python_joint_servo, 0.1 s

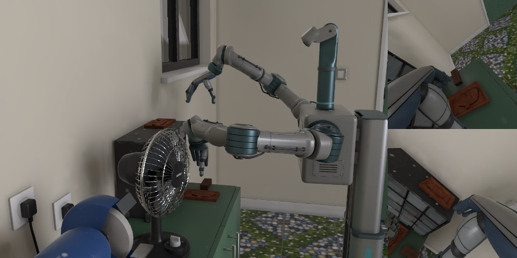R joints 128 52 88 99 -55 -109 83, 541 -183 400, 0 0 -100, 100 -4 0, 93, tips 15 -10 122, 21 104 119, 4 105 123, -12 106 119, -28 101 99. L joints 100 35 79 96 -45 -61 -18, 504 -30 144, -1 0 -100, -6 100 0, 93, tips 15 10 122, 21 -103 119, 4 -105 123, -13 -106 119, -28 -102 98. Torso joints 771. Camera 237 1438 639, 20 -96 -22, -98 -20 -1
right.servo_j([2.232, 0.908, 1.535, 1.722, -0.968, -1.903, 1.456])
right.gripper.move(0.093)
right.move_thumb(0.015, -0.010, 0.122)
right.move_index(0.021, 0.104, 0.119)
right.move_middle(0.004, 0.105, 0.123)
right.move_ring(-0.012, 0.106, 0.119)
right.move_little(-0.028, 0.101, 0.099)
left.servo_j([1.753, 0.615, 1.384, 1.678, -0.787, -1.072, -0.311])
left.gripper.move(0.093)
left.move_thumb(0.015, 0.010, 0.122)
left.move_index(0.021, -0.103, 0.119)
left.move_middle(0.004, -0.105, 0.123)
left.move_ring(-0.013, -0.106, 0.119)
left.move_little(-0.028, -0.102, 0.098)
torso.move(0.771)

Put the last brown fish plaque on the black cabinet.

right.servo_j([2.232, 0.910, 1.535, 1.723, -0.969, -1.902, 1.456])
right.move_index(0.021, 0.105, 0.119)
right.move_middle(0.004, 0.106, 0.123)
right.move_little(-0.028, 0.101, 0.100)
left.servo_j([1.644, 0.512, 1.383, 1.562, -0.804, -1.048, -0.441])
